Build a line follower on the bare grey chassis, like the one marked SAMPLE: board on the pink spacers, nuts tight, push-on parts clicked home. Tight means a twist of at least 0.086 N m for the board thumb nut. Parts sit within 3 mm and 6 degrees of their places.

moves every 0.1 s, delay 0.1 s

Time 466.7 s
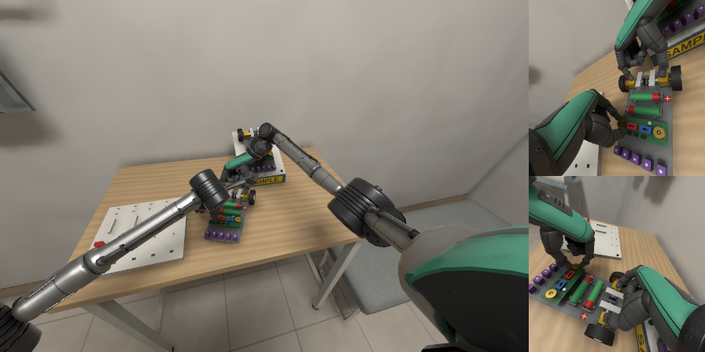C539 R479607373496594467401500512037t516512624i516582625m506543575r490540566l479539559e550568319 L466607345500600501552501415005t514468624i515439625m507457573r490460565l479461559e417571264 E476534

L500501501499550500500t500492498i501507498m500500497r500500497l501499497
L500501501500551500500t500491498i502509498m500500497r500500497e473487486
L500501501500551499500t500491497i502511497m500500497l500500498
L499501501500550499500t500490496i502512496m500500497r500500497l500500498
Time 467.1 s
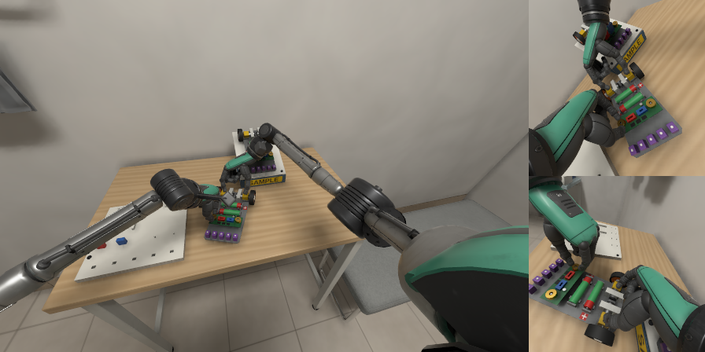C539 R479607373496594467401500512037t516511624i515582625m506543575r490540566l479539559e550568320 L466607345499600500485500401003t516466624i516439625m507457569r491460561l479460555e405567258 E476534

L500502501500549499500t500492497i501511496
L500501501500534498500t500497500i501504499m499500500r500500499l500499500
Lt500501500i500499500m500500502r500500502l500500501
L499502500499488499500t500501500i500498500r500500502
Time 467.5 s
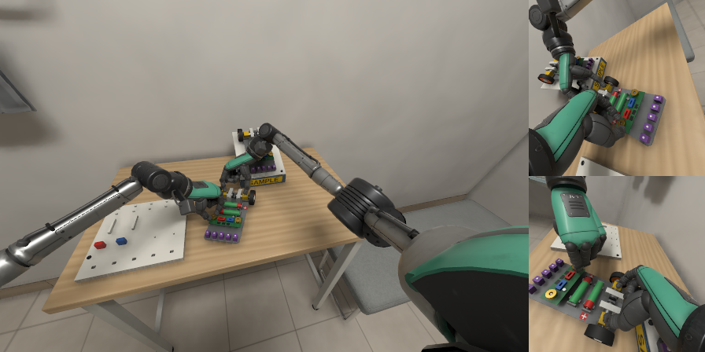C539 R479607373496594467401500512037t516511624i515582625m506543575r490540566l479539559e550568319 L466607345500600501429500429003t516466623i516440625m507457567r491460559l479460553e403563258 E476534

L500502500499466500500t500502500i500498500
L500501500500453500500t500503500i500498500
L500500501500450501500
L500500502500449501500
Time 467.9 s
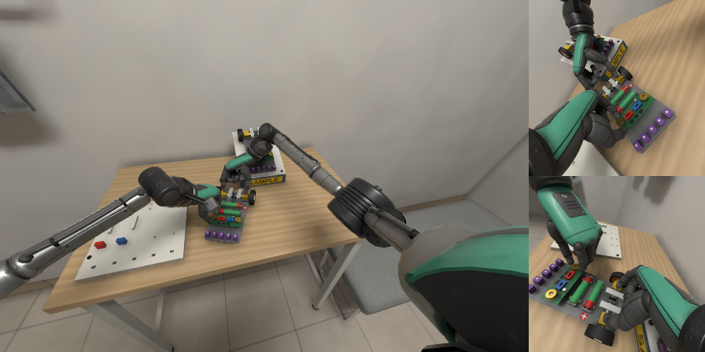C539 R479607373496594467401500512037t516511624i515582625m506543575r490540566l479539559e550568320 L466607344501600500469500405008t516469624i516435625m507457569r491460561l479460555e402565257 E476534

L501500502501449501500t499500501i499501500m499500505r499500505l500501505
L501499501501449501500t499497501i500504500
L501499501500450501500e536506521
L501500501500466501500t500499500i500502500
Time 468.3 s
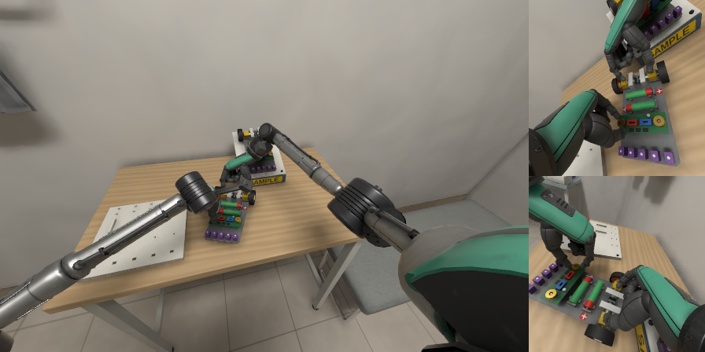C539 R479607373496594467401500512037t516511624i515582625m506543575r490540566l479539559e550568319 L466607344501600501533501405008t515469624i515436625m506457573r490460564l479461558e412570261 E476534

L501500501500488501500t501494498i501506498l500499499
Rt495500500 L500500501499514501500t501489496i501511496m500500497r500500497l501500497
L499500501499535501500t502487496i502513496l501499497
L499501501500547500500t501488496m500500497r500500497e466491482
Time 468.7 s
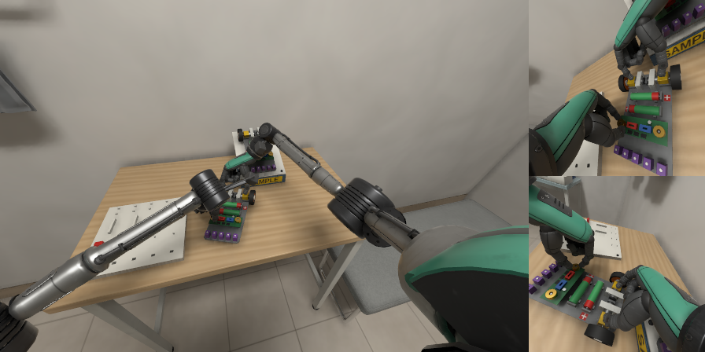C539 R479607373496594467401500512037t516511624i515582625m506543575r490540566l479539559e550568319 L466607344500600501546501411003t515466624i516439625m506456572r490460564l479461558e417570264 E476534

L499501501500550499500i502512496m500500497r500500497l501499498
Ri501500500 L499501501499550499500m500500497l500500498
L500501502499550499500i502513496m500500497r500500497l500500498
L500501502500551499500
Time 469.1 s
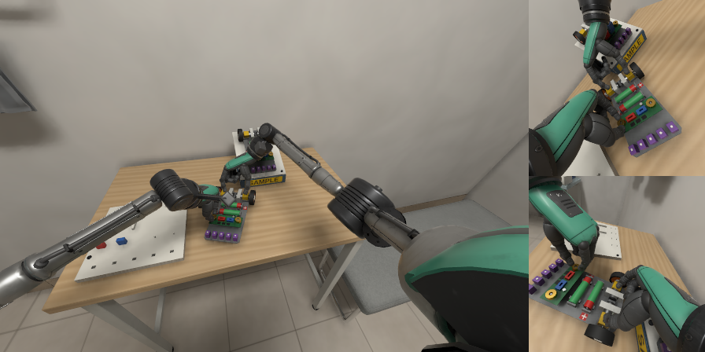C539 R479607373496594467401500512037t516511624i515582625m506543575r490540566l479539559e550568320 L466607345499600500485500401002t516465623i516439625m506456569r490460561l479460555e405566258 E476534

L500501501500549499500t500491497i502511496m500500498r500500498l500500498
L499501501500534498500t500496499i500505499m500500499r500499500l501500500
Ri499500500 L500501501500516498500t500501500i500499500m500500501r500500501l500500501
L500501501
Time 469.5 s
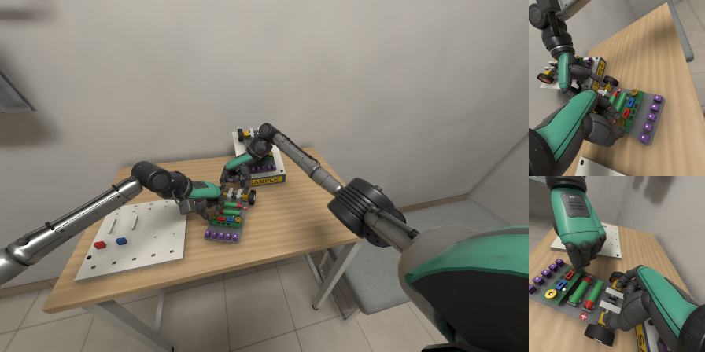C539 R479607373496594467401500512037t516511624i516582625m506543575r490540566l479539559e550568319 L466607345500600500428500431003t515466624i515438625m506456567r490460559l479460554e403563258 E476534

L500501501500501500500t500502500i500498500
hold
Lt500502500
L500500501500499500500
L500501501500486500500
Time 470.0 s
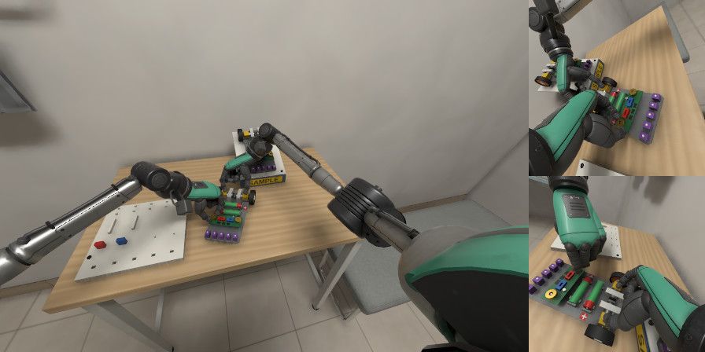C539 R479607373496594467401500512037t516511624i515582625m506543575r490540566l479539559e550568319 L466607345500600500426500432007t515468624i516436625m506456568r490460560l478460555e403563259 E476534

L500502501500469500500t500501500m500500501r500500501l501500501
L500502501500459500500i500499500m500500502r500500502
Ri500501500 L500501501500456500500t500501500l500500502
L501501501500455500500
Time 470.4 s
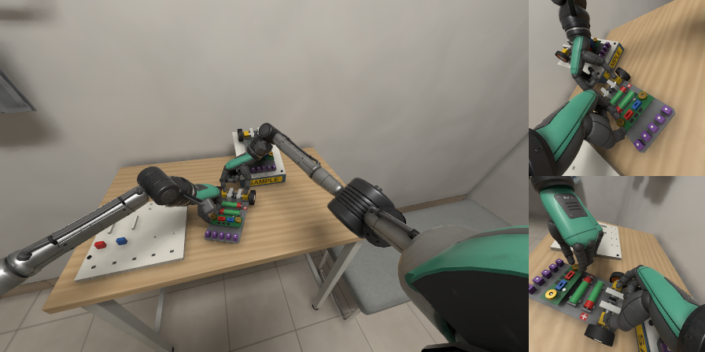C539 R479607373496594467401500512037t516511624i515582625m506543575r490540566l479539559e550568320 L466608345500600500463500407008t515469624i516436626m506456569r490460562l479460555e402564257 E476534

L501500501500455501500t500500501i500502500m500500505r500500504l500501504e518508511
L501500501500455501500t500497501i500505500
L500500501500456501500
L500500501500469501500t500497499i500504499m500500501
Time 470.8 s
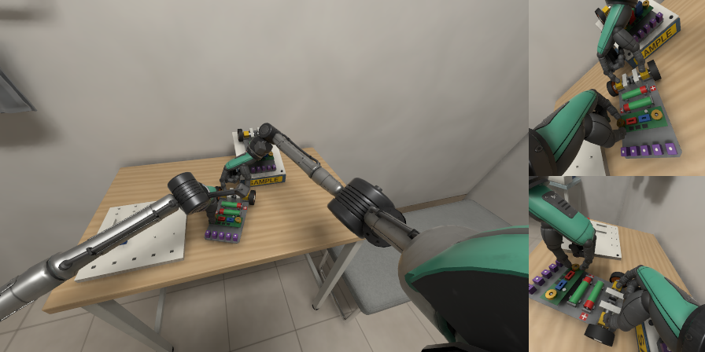C539 R479607373496594467401500512037t516511624i515582625m506543575r490540566l479539559e550568319 L466608345501600501527501404007t515469625i516438626m506456574r490460565l478461559e409568260 E476534

Lt501493497i501508497m500500498r500499498l501500498
Lt502488496i502513495m500500497r500500497
L500501501500502501500t501491497i501509497m500500497l501499497
L500500501500514500500t501496499i501505499m500500497r500500497l501500497e489495496
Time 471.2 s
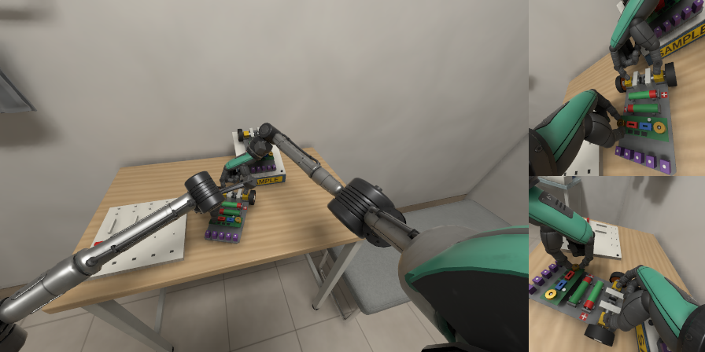C539 R479607373496594467401500512037t516511624i515583625m506543575r490540566l479539559e550568319 L466608345500600501544501410004t515467624i516440625m506456572r490460564l479461558e415570263 E476534

L500500501499530500500m500500497r500500497
L499500501499539500500t501495499m500500497r500500497l500500498
L499500501500541499500t500493499i501507498m500500497r500500497l500500498
L500501501500541499500t500492498i501509497m500500497l500499498
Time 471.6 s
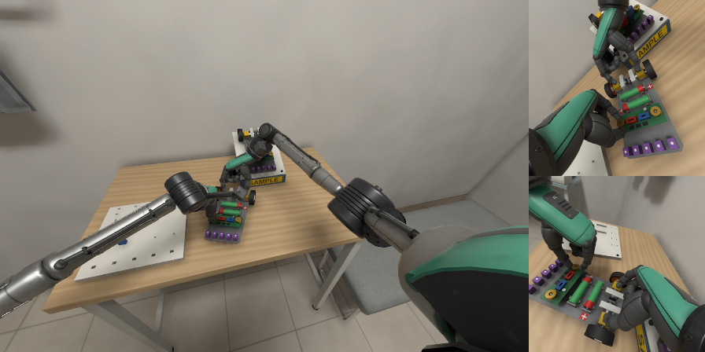C539 R479607373496594467401500512037t516511624i515583625m506543575r490540566l479539559e550568319 L466608345499600500511500401005t516467624i516439625m506456569r490460561l479461555e408567260 E476534

L500501502500542499500t499491497i501510496m500500497r500499498l500499498
Ri500499500 L499501502500542499500t500490497i502512496m500500497
L499500502500540499500t500491497i502510497
L499500501500528499500t500496499i501504499m500500501e499492504
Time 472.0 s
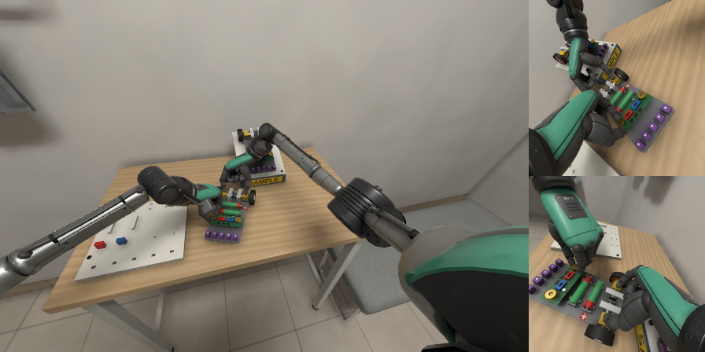C539 R479607373496594467401500512037t516511624i515583625m506543575r490540566l479539559e550568319 L466608345500600500446500416004t516466624i516439625m507456565r491459558l479460553e402564257 E476534

L500500501500513499500t500501500i499500500r500501501l500500501
L500500501500504500500t500501500i499499500
Lt500502500i500498500
Lt500502500i500498500
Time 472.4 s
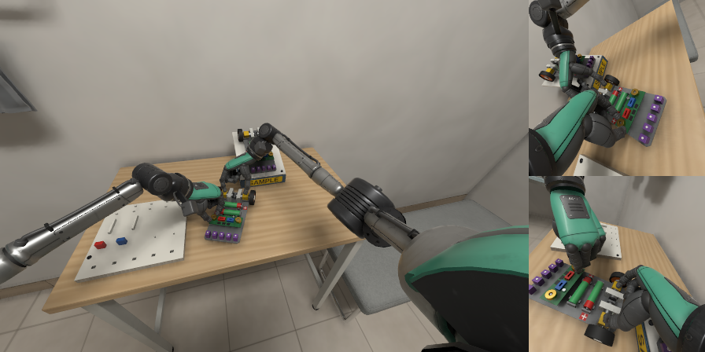C539 R479607373496594467401500512037t516511624i515583625m506543575r490540566l479539559e550568319 L466608345500600501431500427006t516468624i515437625m507456566r491460559l479460553e402562258 E476534

Lt500502500
Rt496501499 L500501501499499500500m500500502r500500502l500501501
L500502500499482500500t499502500r500500503l500501504e504516494
L500502500499461500500i500499500m500500502r500500503e509528490
L501501500500447500500m500500502r499499503l500500504
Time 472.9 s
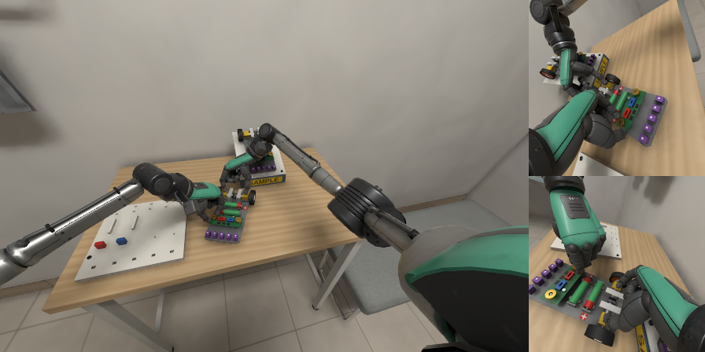C539 R479607373495594467401499512037t516511624i515582625m506543575r490540566l479539559e550568319 L466608345500600500438500421009t516470624i515436625m507456568r491460561l478461555e403564257 E476534

L501499501501443501500t500499501i500502500m499500506r499499504l501500503
Rt496502501 L501499502501443501500t500496500i500505500
L501499502501444501500
L501499501501461501500i500504499m500500501r500500501
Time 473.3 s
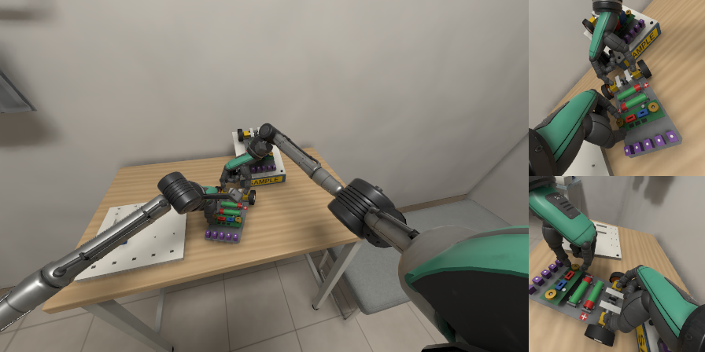C539 R479607373495594467401499512037t516511624i515583625m506543575r490540566l479539559e551568319 L466608344501600500512500401009t516470624i515436626m506456573r490460565l479461559e410573258 E476534

Rt496502500 L501500500500483501500t500493498i501507497m500500498r500500499l500500499
Lt501488497i502512496m500500497r500500497l500500497
L500500501500502501500t501487496i502513496m500500497
L500500501500514500500i502513496m500500497r500500497
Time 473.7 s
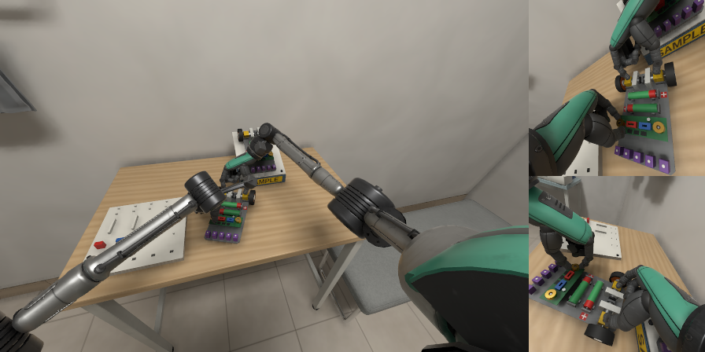C539 R479607373496594467401500512036t516511624i515582625m506543575r490540566l479539559e550568319 L466608344500600501545500411005t515467624i516439625m506456573r490460564l479461558e418575262 E476534

L499500502500530500500t501487496i502513496m500500497r500500497l501499498
Ri499500501 L499500501500539500500m500500497l501499498e473491487
L499500501500541499500m500500497r500500497l501499498
L499500502499541499500m500500497r500499497l500500498
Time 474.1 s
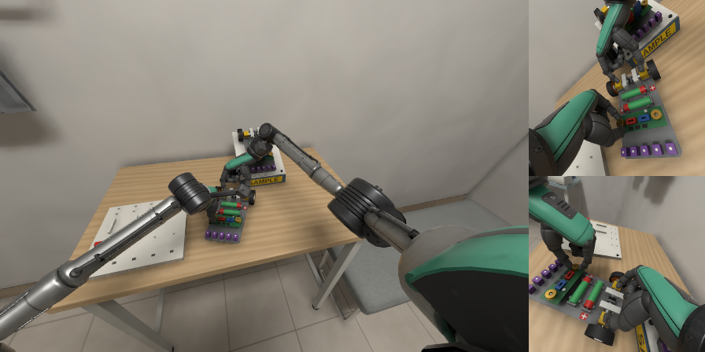C539 R479607373495594467401499512036t516512624i515582625m506543575r490540566l479539559e550568319 L466608345499600501511501401004t515467624i516439625m506456569r490460561l479460555e411573258 E476534

L499501502500542499500
L499500502500542499500m500500497r500499498l500500498
Ri500501499 L499500502500540499500t502489497i502511497
L499500502500528499500t501496499i501505499m500500499
